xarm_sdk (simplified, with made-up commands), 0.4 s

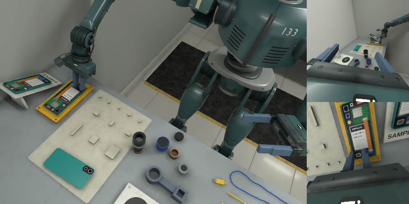R 425 -508 41, 27 0 -96, -1 -100 0, 22. L 402 102 277, 49 -87 -7, -83 -44 -36, 110. Base. Camera 808 -13 773, -54 -24 -81, -53 84 11
right.set_servo_cartesian([425.2, -508.0, 41.2, -180.0, -15.9, -0.6])
right.set_gripper_position(170)
left.set_servo_cartesian([402.4, 102.5, 276.7, -101.1, -68.6, -140.2])
left.set_gripper_position(850)
base.move(0.0, 0.0, 0.0)

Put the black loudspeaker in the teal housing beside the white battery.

right.set_servo_cartesian([425.3, -507.9, 36.8, -180.0, -16.0, -0.6])
right.set_gripper_position(147)
base.move(-0.1, -0.2, 0.0)
